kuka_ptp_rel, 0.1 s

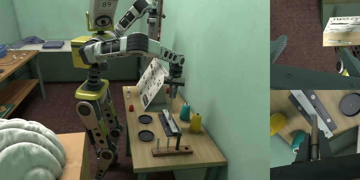R joints 111 27 -125 89 -69 66 149, 489 -142 202, 0 0 -100, -99 13 0, 15. L joints 137 -12 99 98 -136 -86 -81, 313 463 436, 0 0 -100, 0 -100 0, 110. Torso joints 460. Base. Camera 412 -1095 689, -13 89 -44, 99 16 2

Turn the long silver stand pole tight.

R: PTP_REL {A1 0.12, A2 -0.05, A3 -0.03, A4 0.04, A5 0.08, A6 0.02, A7 1.10}
R: GRIP(30.4)
L: PTP_REL {A1 0.01, A2 0.08, A3 -0.01, A4 -0.01, A5 0.00, A6 0.02, A7 -0.05}
